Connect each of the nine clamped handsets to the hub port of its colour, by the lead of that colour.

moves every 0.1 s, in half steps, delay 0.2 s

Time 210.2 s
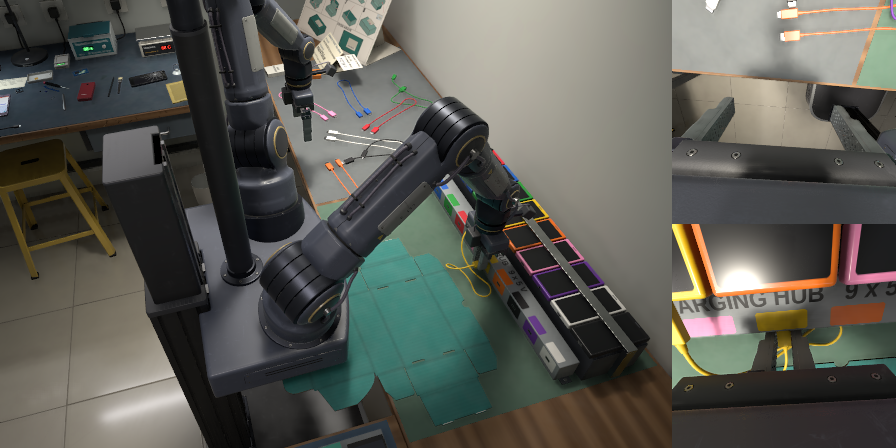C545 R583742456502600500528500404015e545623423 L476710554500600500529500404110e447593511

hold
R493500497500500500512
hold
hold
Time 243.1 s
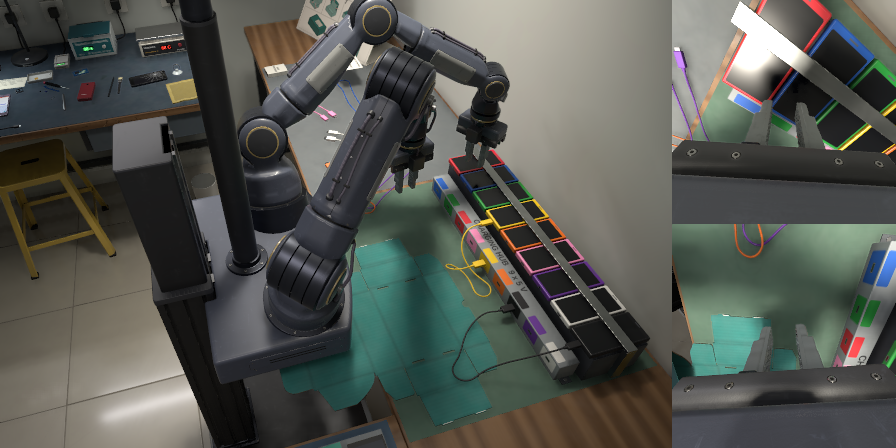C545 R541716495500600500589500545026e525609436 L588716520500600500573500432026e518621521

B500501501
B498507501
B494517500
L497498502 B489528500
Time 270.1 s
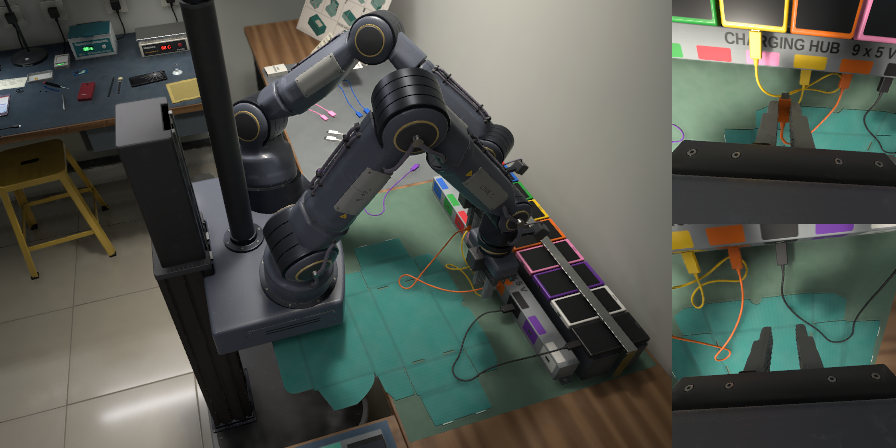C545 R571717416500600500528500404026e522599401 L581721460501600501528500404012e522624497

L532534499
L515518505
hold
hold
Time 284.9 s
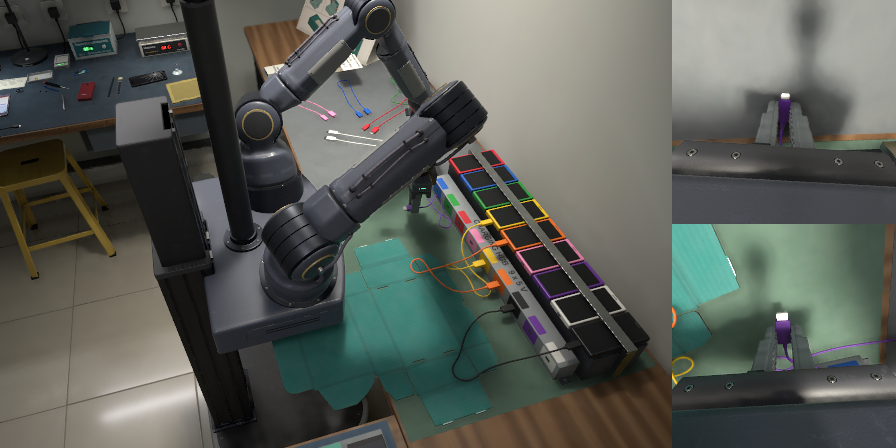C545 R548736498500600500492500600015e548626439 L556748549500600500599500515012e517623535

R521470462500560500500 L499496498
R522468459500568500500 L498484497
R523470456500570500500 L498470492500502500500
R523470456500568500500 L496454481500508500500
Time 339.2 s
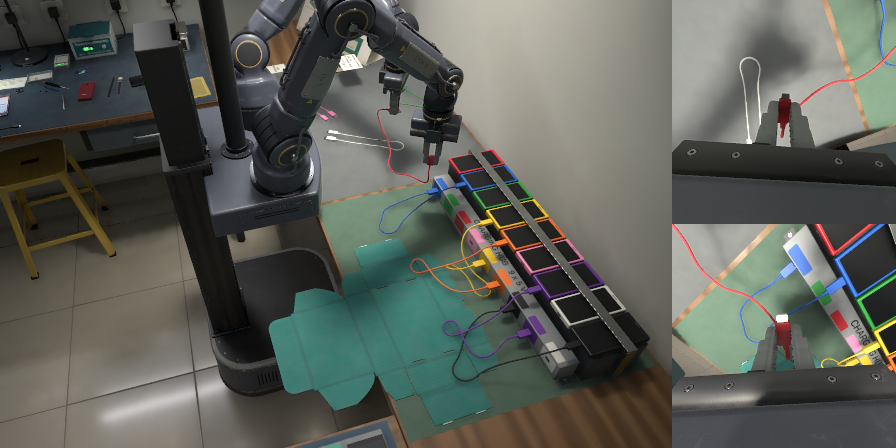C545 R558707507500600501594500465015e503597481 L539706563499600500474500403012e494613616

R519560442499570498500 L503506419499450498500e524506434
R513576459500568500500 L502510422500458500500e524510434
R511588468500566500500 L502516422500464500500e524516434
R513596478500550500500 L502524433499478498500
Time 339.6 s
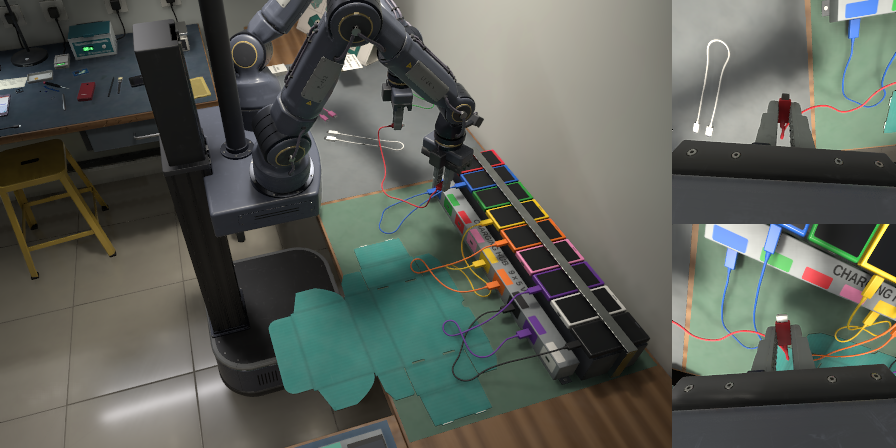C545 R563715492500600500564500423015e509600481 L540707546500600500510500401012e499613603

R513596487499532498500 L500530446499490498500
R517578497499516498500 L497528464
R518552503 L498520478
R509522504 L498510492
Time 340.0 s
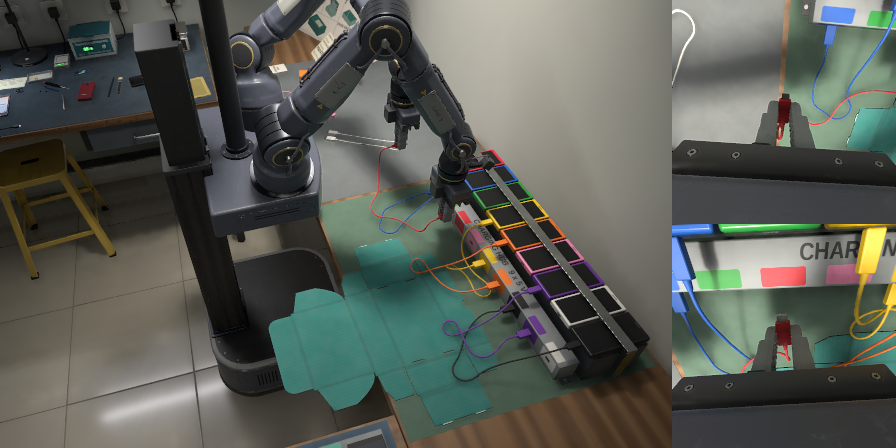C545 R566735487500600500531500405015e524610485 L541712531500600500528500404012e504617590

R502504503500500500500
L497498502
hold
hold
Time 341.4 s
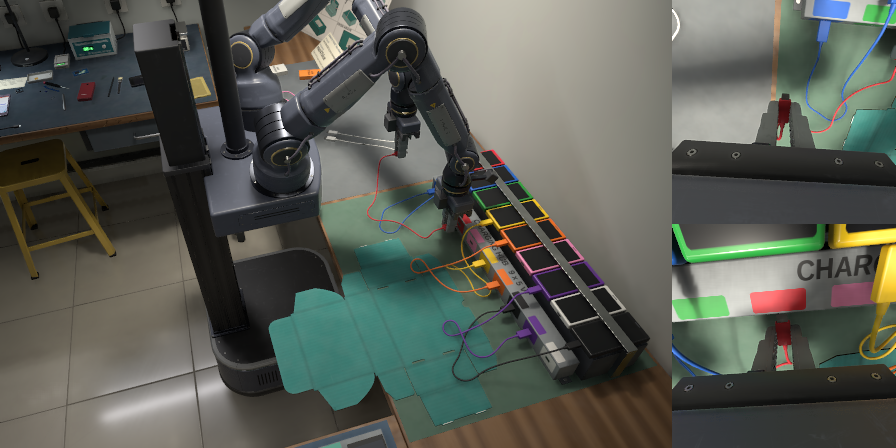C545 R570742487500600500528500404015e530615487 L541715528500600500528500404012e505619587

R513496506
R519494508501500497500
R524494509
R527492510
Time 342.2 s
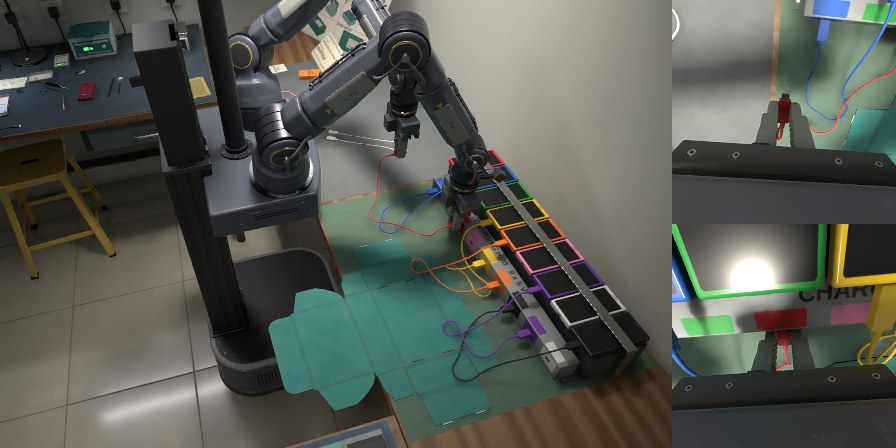C545 R573742489497600500528500404015e532618488 L540715528500600500528500404012e505619587

R495498499
R492498498
hold
hold
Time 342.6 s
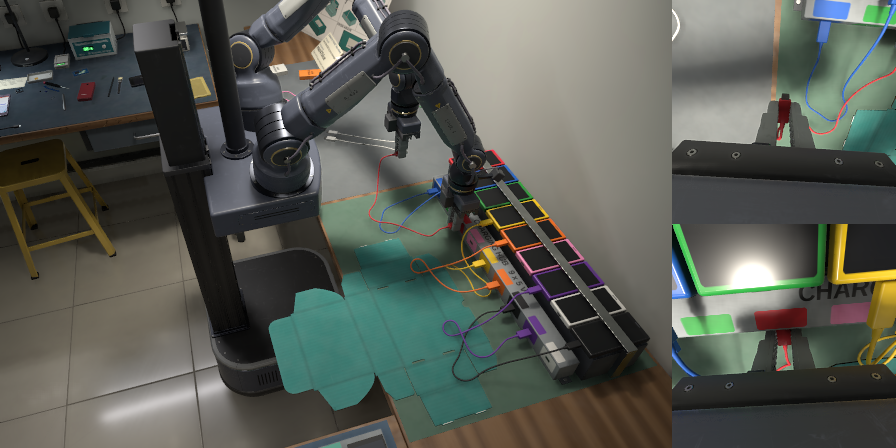C545 R573742489501600500528500404015e531616488 L541715528500600500528500404012e505619588

R493498500500500500511
hold
hold
hold
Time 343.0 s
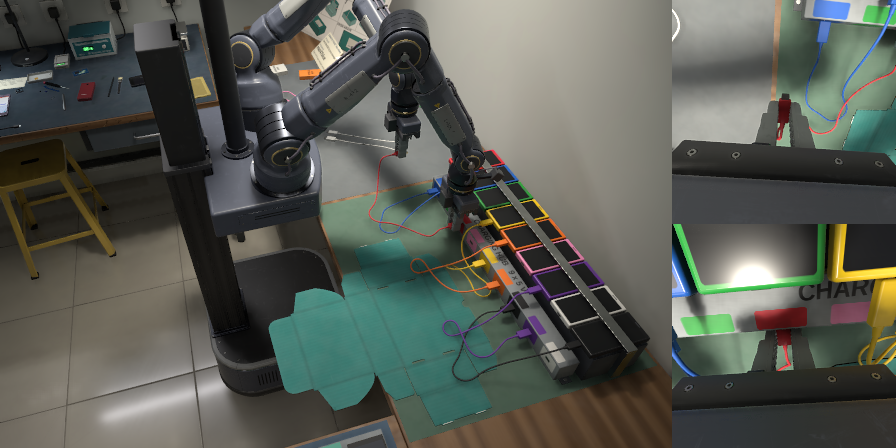C545 R573742489501600500528500404015e531616487 L541715528500600500528500404012e505619588

hold
hold
R498494501
R496474500
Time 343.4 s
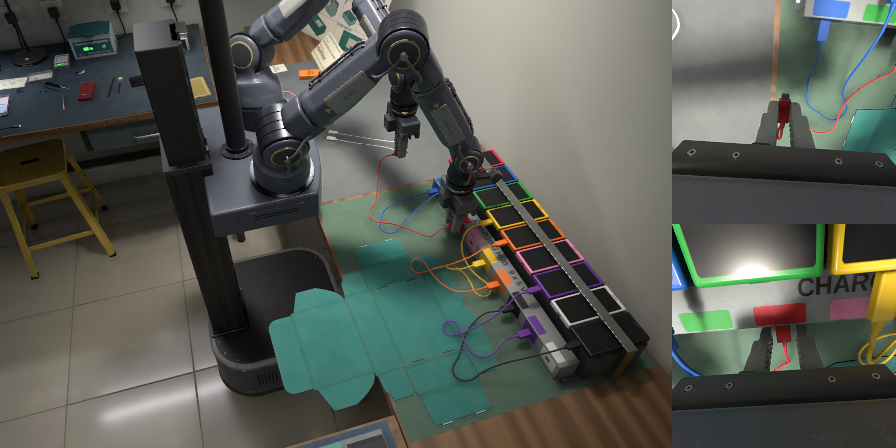C545 R572742488501600500528500404026e531616487 L541715528500600500528500404012e505619587

R492450498 L501500502
R476426487 L521502499
R457412475 L546506498
R443412467 L575512492501500497500
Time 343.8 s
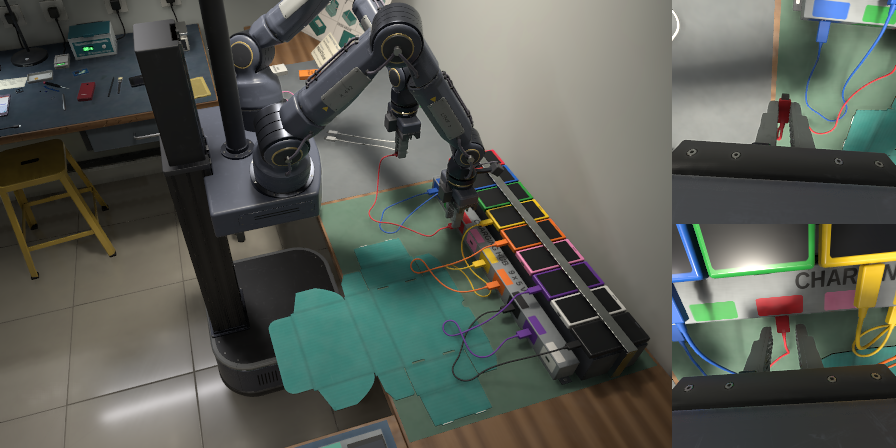C545 R571735488501600500528500404026e528613487 L541715528500600500528500404012e505619587

R442422465499500503500 L596522489
R450444472 L599538489501500497500
R463470478 L584550496500500496500
R479488489 L558546503
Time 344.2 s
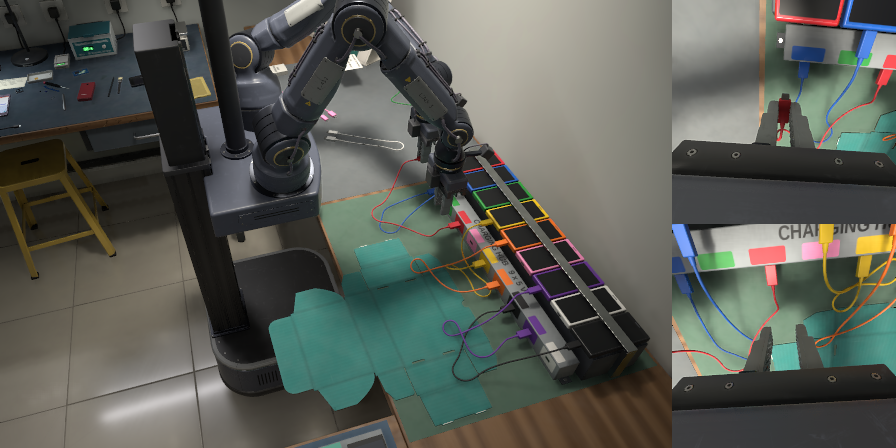C545 R560718481500600500528500404026e511601480 L558719526500600500528500404012e511627583

L534534505e519542493
R497498502 L516518504
hold
hold
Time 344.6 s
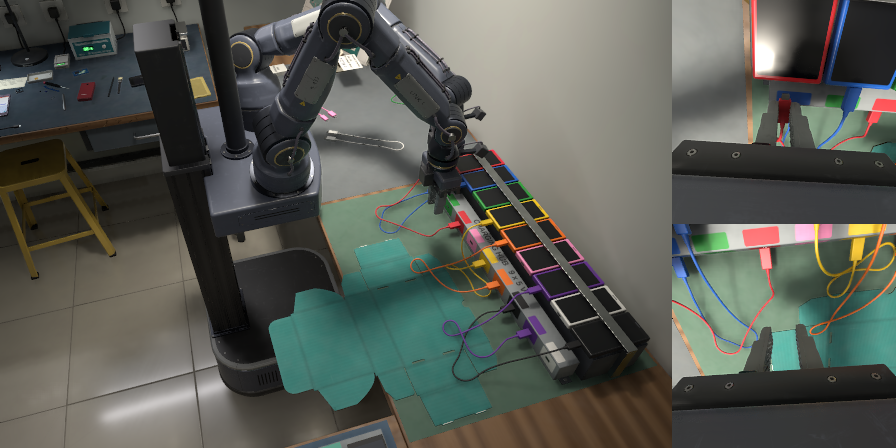C545 R557716478500600500528500404026e505598478 L570728526502600500528500404012e517639578

L497498502
hold
L505498504
L511498507502500499500
L514498508
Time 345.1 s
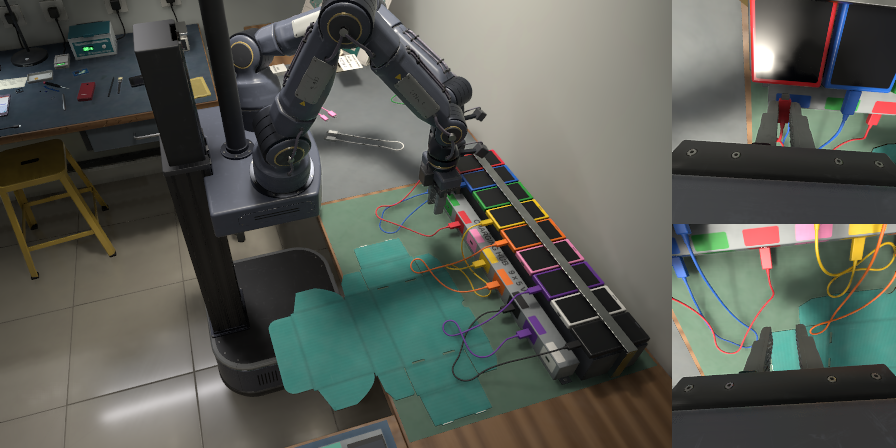C545 R557716478500600500528500404026e505598478 L570728526502600500528500404012e517640578

L513496506
L513496506
L517496509
L522496513
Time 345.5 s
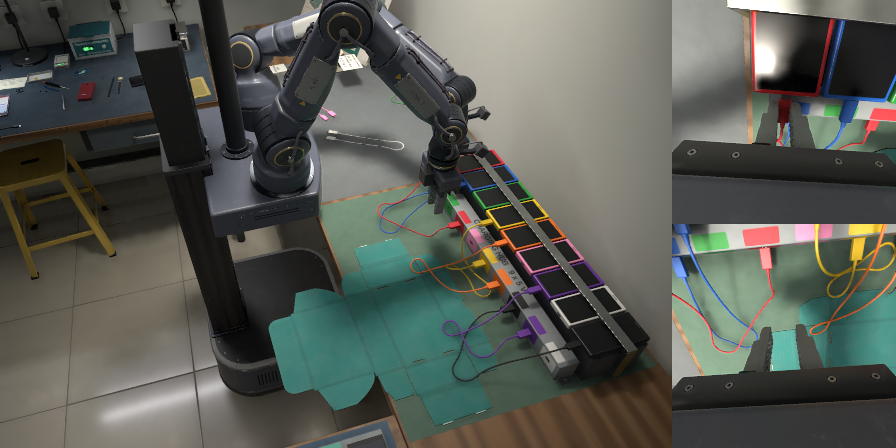C545 R557716478500600500528500404026e505598478 L573728527502600501528500404012e518642578

L527496514
hold
L521496511
hold
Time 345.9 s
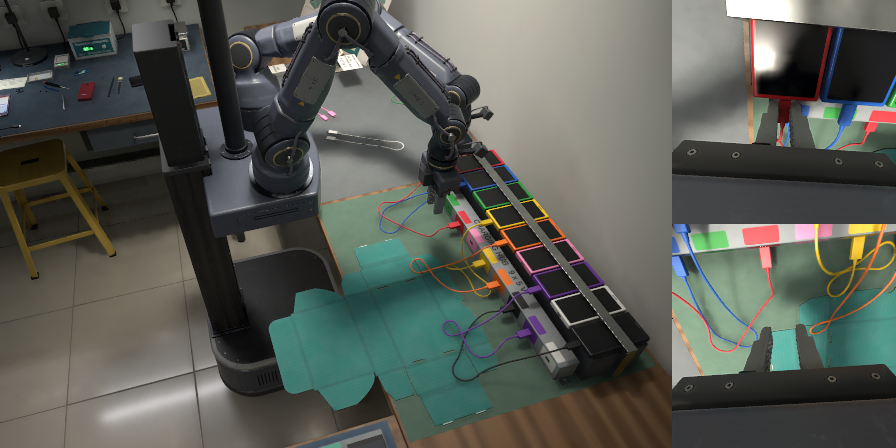C545 R556716478500600500528500404026e505598478 L574728528499600500528501404012e519645577

hold
L506498506
L493500500
L490500499
hold
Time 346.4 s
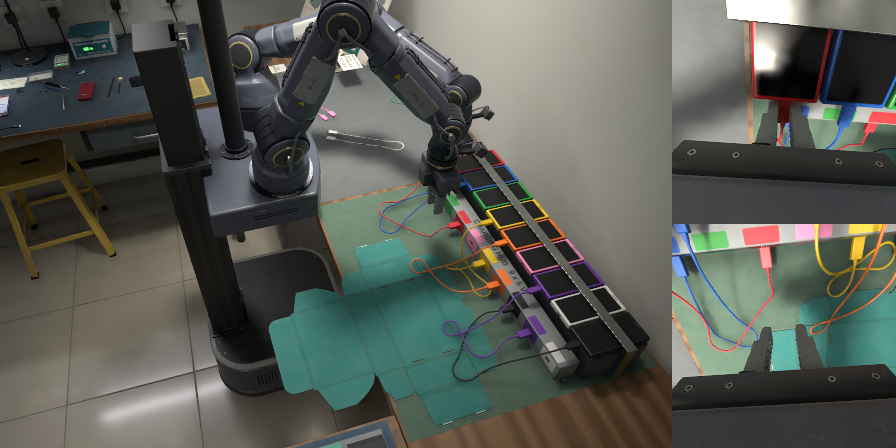C545 R557716478500600500528500404026e505598478 L574728528500600501528500404012e519644577

hold
L496498500500500500500
hold
hold
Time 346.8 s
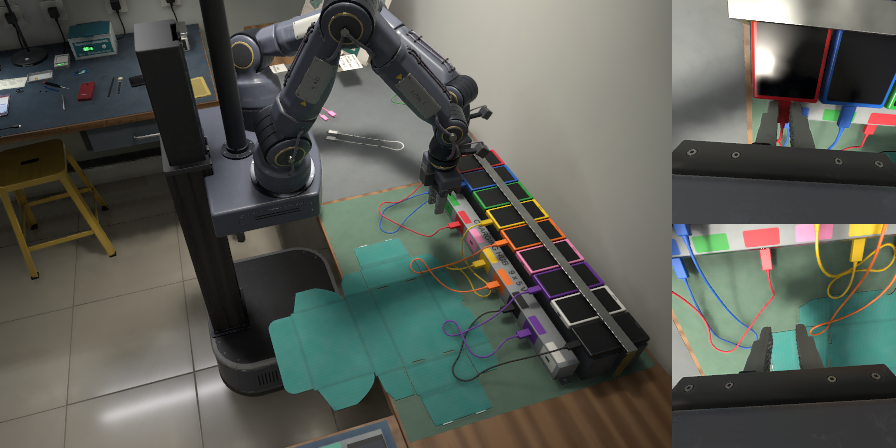C545 R557716479500600500528500404026e505598478 L574728528503600501528500404012e518642577

hold
L496498500500500500511
hold
hold
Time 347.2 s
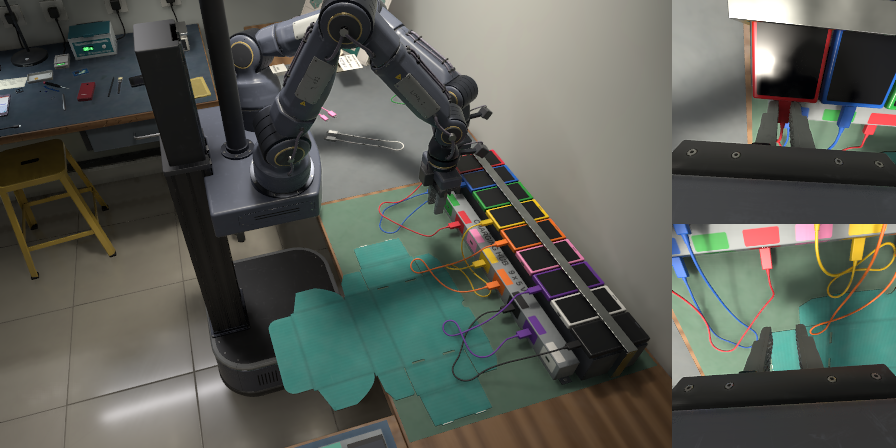C545 R557716479500600500528500404026e505598478 L574728528503600501529500404012e518642577

hold
R497498502 L497496502
R489498513500492500500 L490482506498504501500
R479500531500482500500 L479462515498508501500
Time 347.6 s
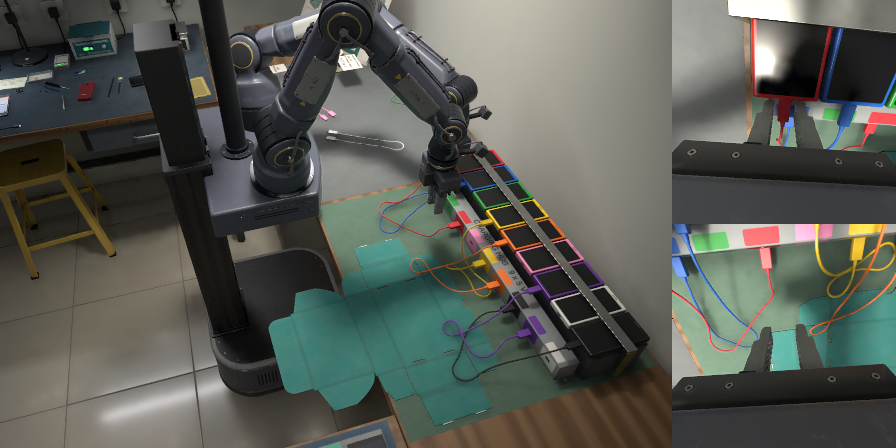C545 R557716479500600500528500404026e505598478 L574728528503600501528500404023e518642577

R466502556499468498500 L459460541500522500500
R456502574499452498500 L440470567500540500500
R448502588500440500500 L426482587501558502500
R445504591500436500500 L422490591501566502500e468456601
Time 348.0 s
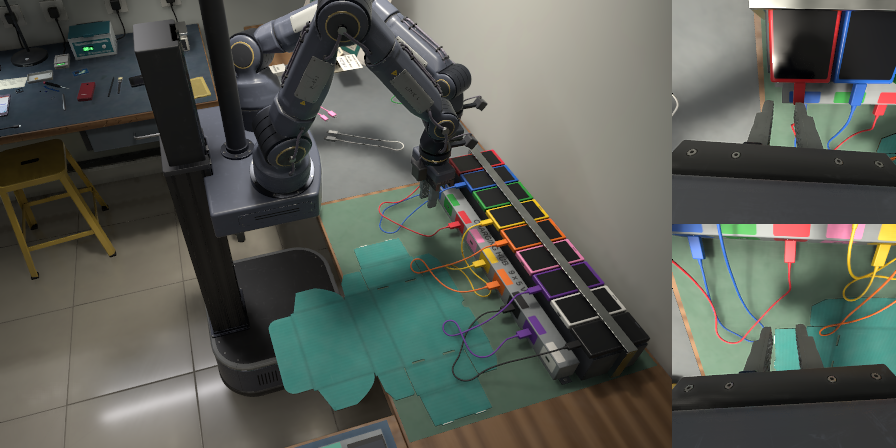C545 R551717489500600500549500413026e502597479 L566721535503600500512500401023e514632587

R445506594500432500500 L419496593501570502500
R444506592500432500500 L421496590499568503500
R445506594500432500500 L421496590499568503500
R443508595501434502500 L420498592501568502500
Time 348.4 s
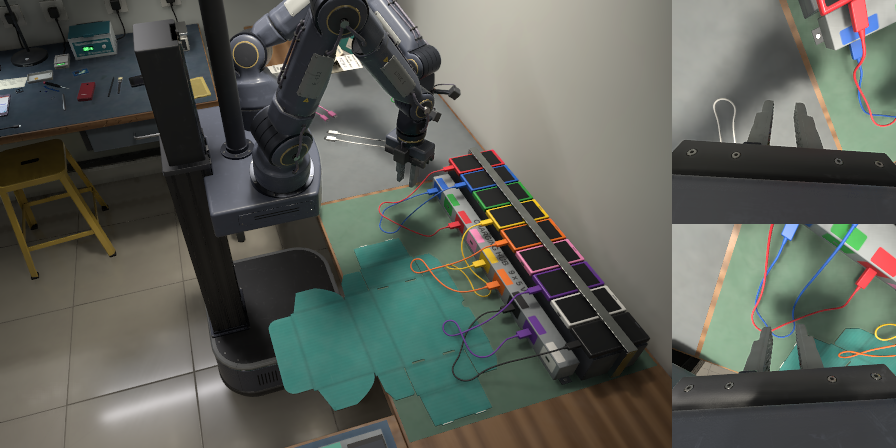C545 R541718506500600500580499441026e501596482 L552720552502600500470500405023e508625603

R445508594501434502500 L420498592500570500500
R444508592500432500500 L419498591501570502500e435484586
R445508591502434499500 L421496590501568502500
R445510594503434501500 L421496590501568502500
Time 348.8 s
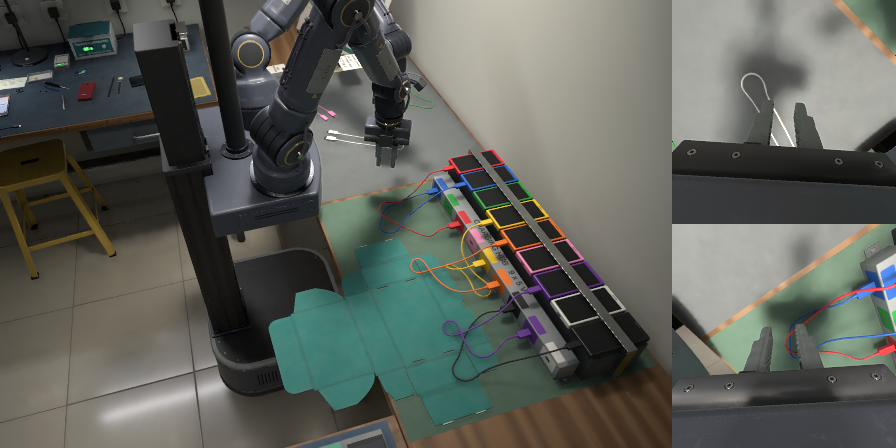C545 R530720526500600499599500486026e503596490 L536719572502600499427500431023e496618622

R445510594501434502500 L421496590500570500500
R447510590500434500500 L423498589502568499500
R445510591500432500500 L422498591503570501500
R445512591502434499500 L423498589501568502500
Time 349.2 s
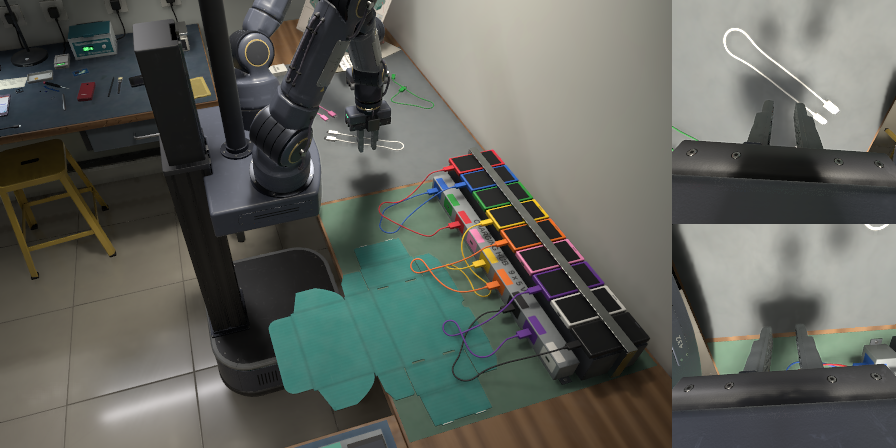C545 R518722546500600500594500535026e506598502 L519719591501600499403500475023e479614637

R445512591503434501500 L423498589500568500500e391482521
R447514590501434502500 L421498590500570500500
R447516590500434500500 L421498590502570499500
R447518590502436499500 L421498590503568501500
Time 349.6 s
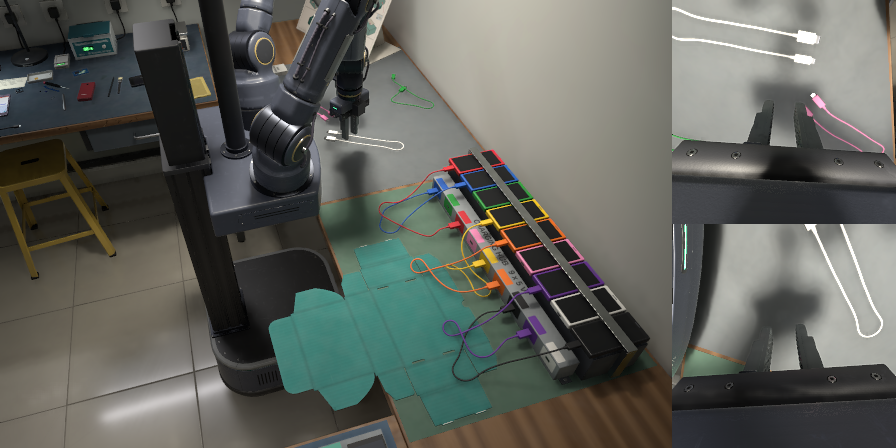C545 R507725565500600500566500575026e509602517 L503719610500600499403501524023e457610644

R448522588503446501500 L422498587503556501500
R453526577501464502500 L429498580500538500500
R463530559500480500500 L442498566500522500500
R476530538502492499500 L458498546
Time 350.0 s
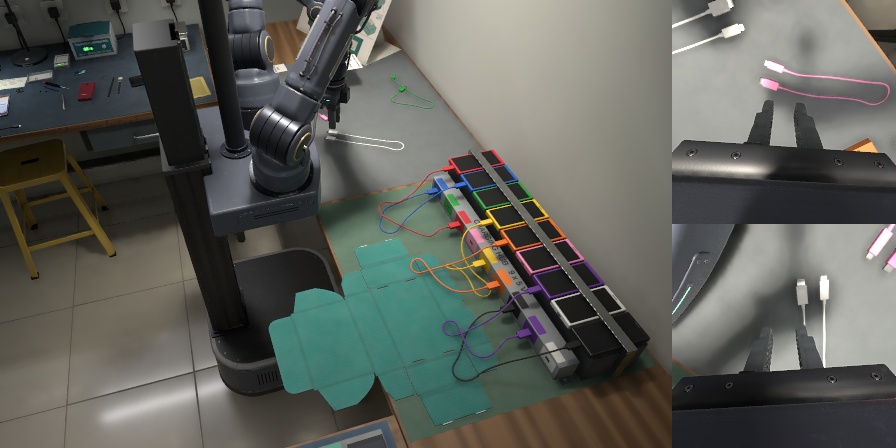C545 R495730586500600500527500596026e510613536 L485719631500600499424501565023e434601634

R487522517 L475498524
hold
hold
L499498498
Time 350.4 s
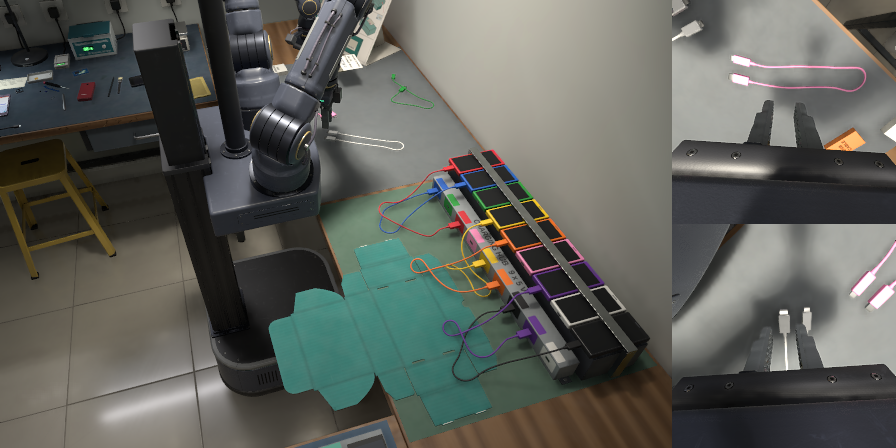C545 R492735592500600500523500597026e508617543 L480719638500600499426501568023e431599630

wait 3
L500498496
R501500497 L501498495
hold
hold
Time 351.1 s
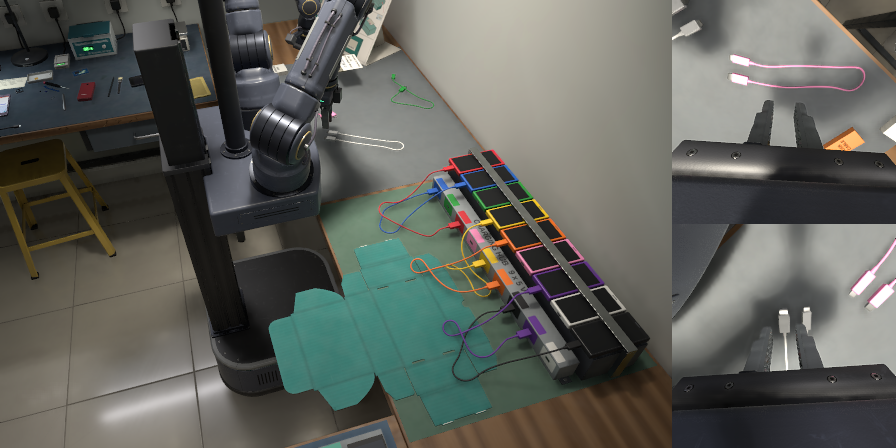C545 R492735592500600500523500597026e508617543 L480719638500600500426500568023e431599630

R501498497
hold
R502504496500502500500
R511522491500504500500
R517540490500506500500e501518518
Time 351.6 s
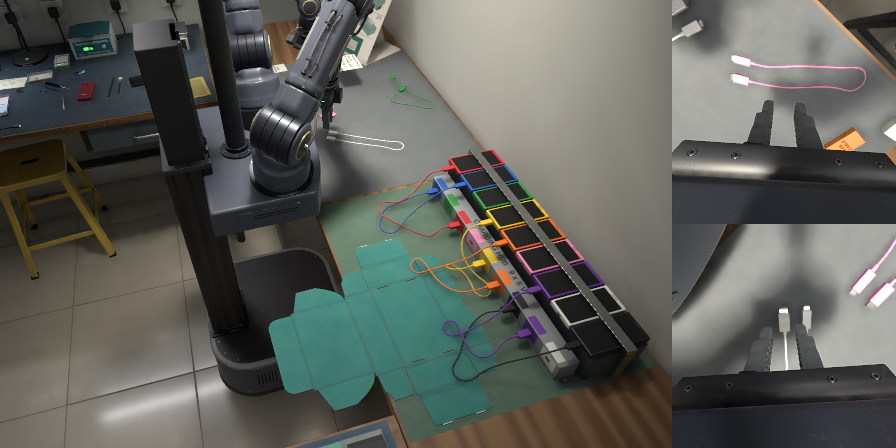C545 R492735591500600500523500597026e508617543 L480719637500600500426500568023e431599630

R513552490500506500500
R506550494500504500500
R502538496
R499526498
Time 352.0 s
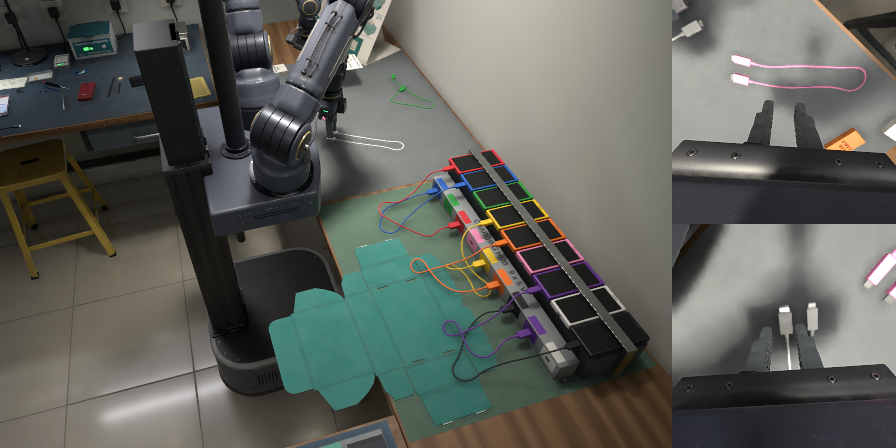C545 R495745590500600500527500596026e509622547 L480719638500600500426500568023e431599630

hold
R499502498
hold
R499498498500500500474
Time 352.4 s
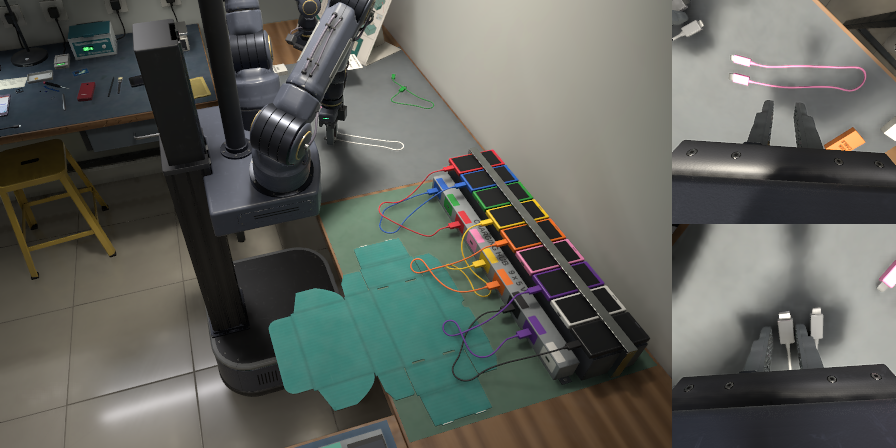C545 R495748590500600500527500596026e509624549 L480719637500600500426500568023e431599630

hold
hold
hold
hold
hold
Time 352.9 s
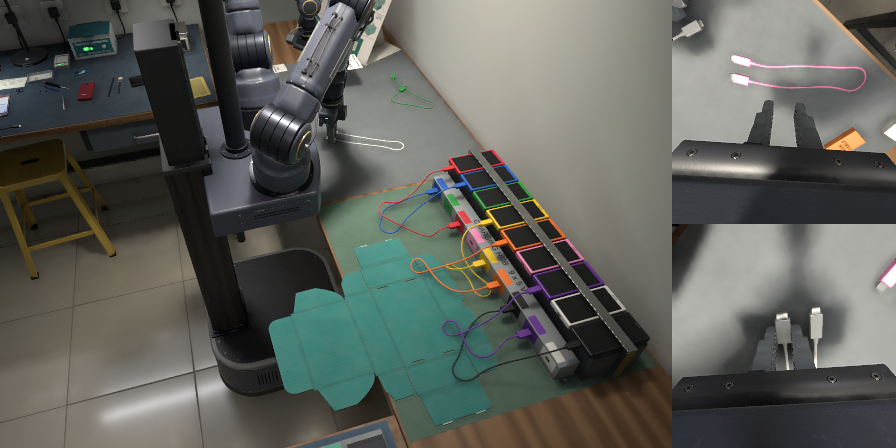C545 R495748590500600500528500596015e509624549 L480719638500600500426500568023e431599630

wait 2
R501476495
R507456489502496499500 L500498496500502500500
R526452473500478500500 L505500481500512500500
R544460457500456500500 L515502463500524500500
R559468446500442500500 L526506442500542500500
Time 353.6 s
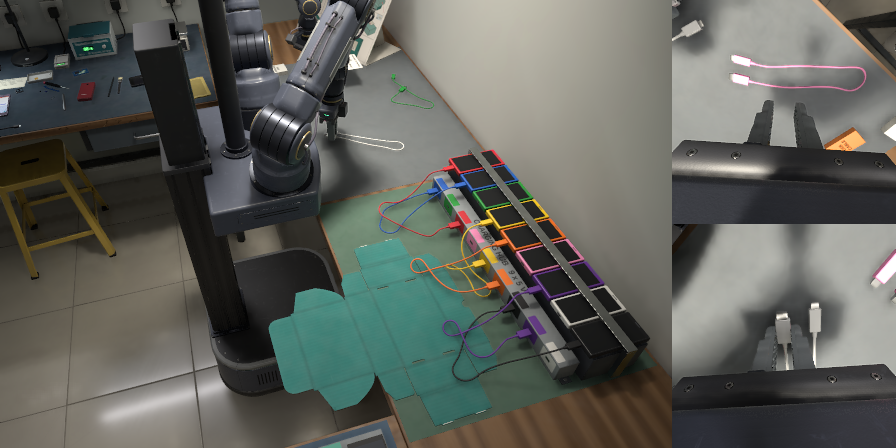C545 R496744589500600500527500596015e509621546 L480719637500600499427500568023e431599630

R558474442500438500500 L533508427502558499500e523532554
R562476439500436500500 L537512415502566499500
R561476442500436500500 L538514412500568500500
R561478442499436498500 L538516412500570500500
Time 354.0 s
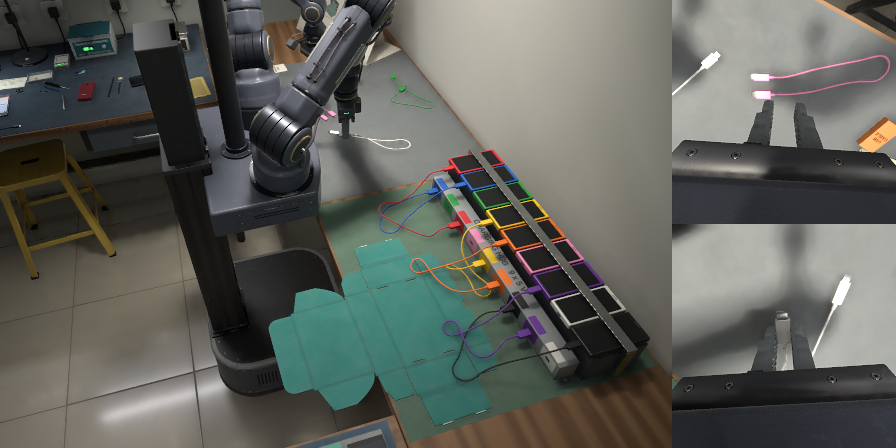C545 R507737579500600500489500599015e520617531 L485720627500600500449500586023e434603637

R560482441499436498500 L537518415500570500500
R554490446500444500500 L533522424500562500500
R548502452500454500500 L530528433500554500500
R533516466500470500500 L519534454500536500500
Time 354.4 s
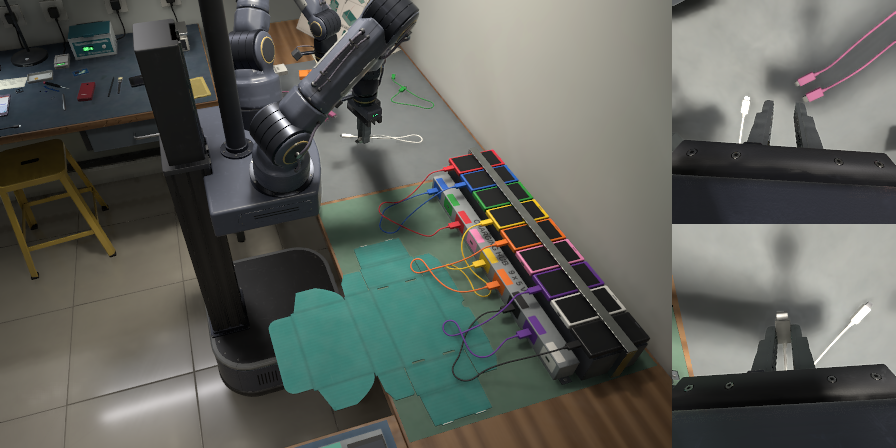C545 R520732567500600500445500584015e528617514 L493724608500600500498500600023e451614650

R518524480500486500500 L510534473499518498500
R506518491 L502522487
hold
L497498499500500500500
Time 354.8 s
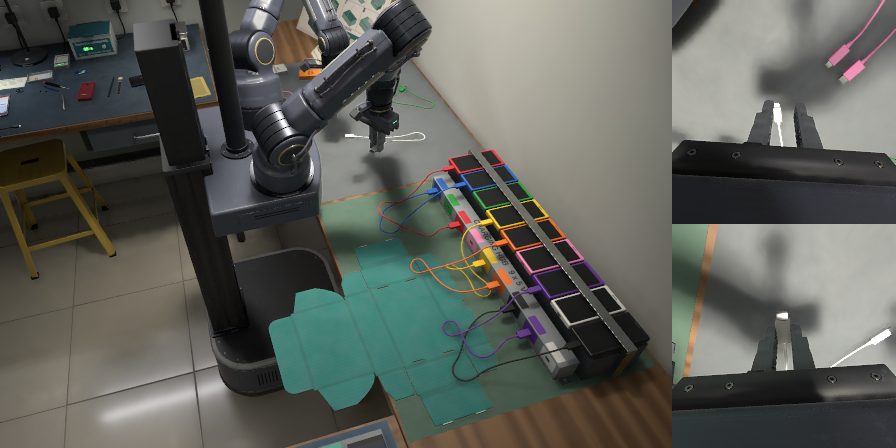C545 R528736559500600500427500568015e533620506 L498731598500600500526500596023e471625653

hold
hold
hold
L499500498
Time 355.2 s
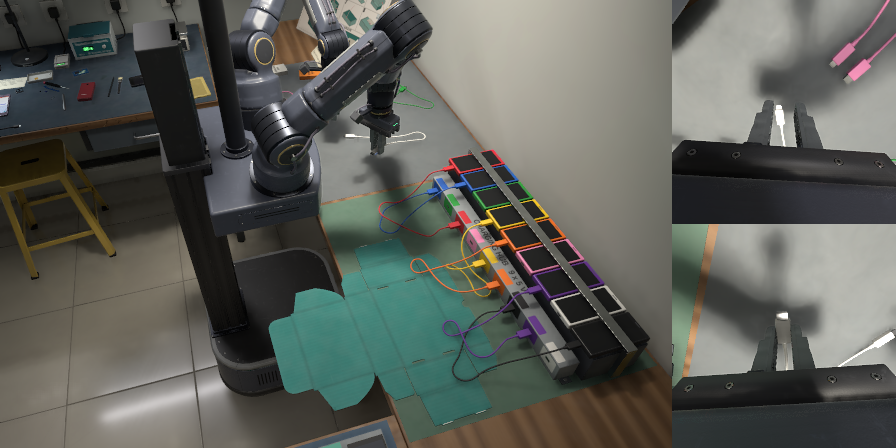C545 R528736559500600500427500568015e533620506 L498731598500600500526500596023e470625653

L507504496500496500500
L523514491500488500500e528526504
L537526487500480500500
L546540484500474500500
L545548485500478500500
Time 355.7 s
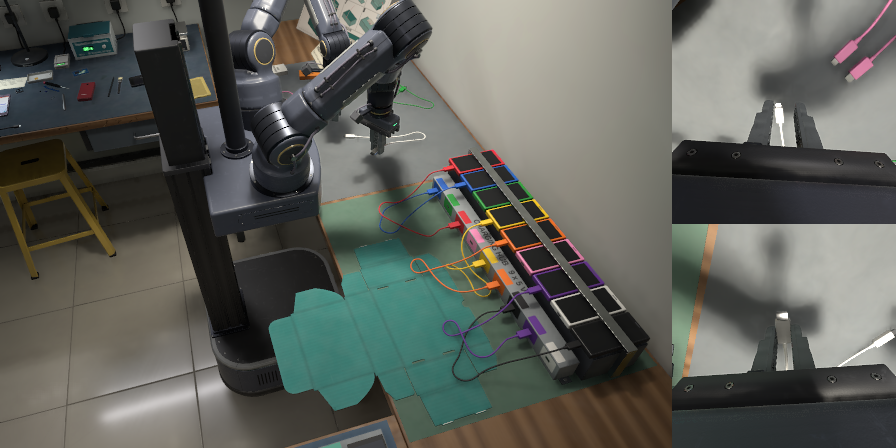C545 R528736559500600500427500568015e533620506 L500733597500600500523500597023e473627653

L530552489500488500500
L516548492
L505538497
L501524497
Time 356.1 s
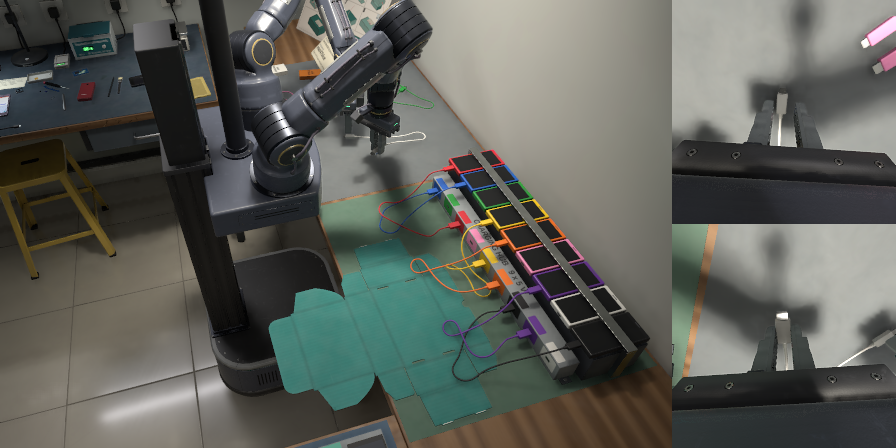C545 R528736559500600500427500568015e533620506 L509744595499600500508500600023e487639652

hold
hold
hold
L497500499500498500477
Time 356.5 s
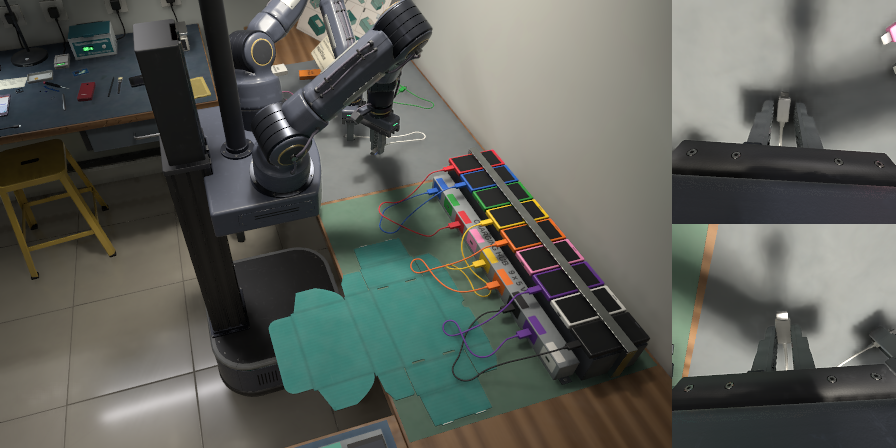C545 R528736559500600500427500568015e533620506 L510748594500600500508500600023e489642652

hold
hold
hold
hold
hold
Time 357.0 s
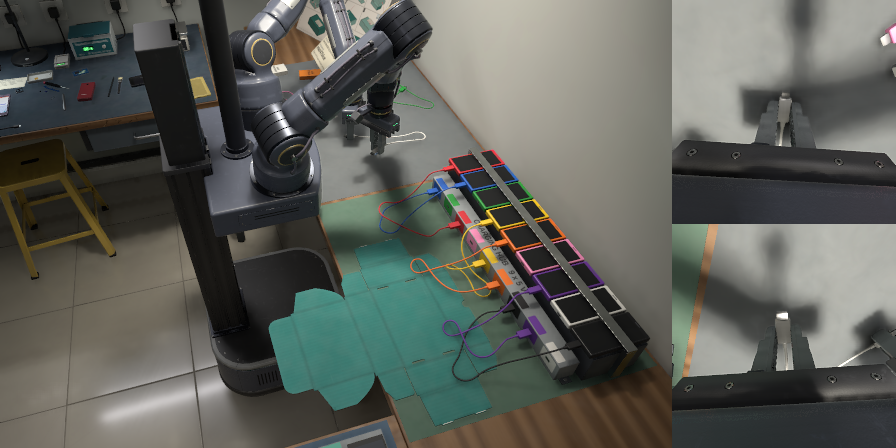C545 R528736559500600500427500568015e533620506 L510748594500600500507500600012e489642652

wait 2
R499482498
R499460498
R499434498
R499416498
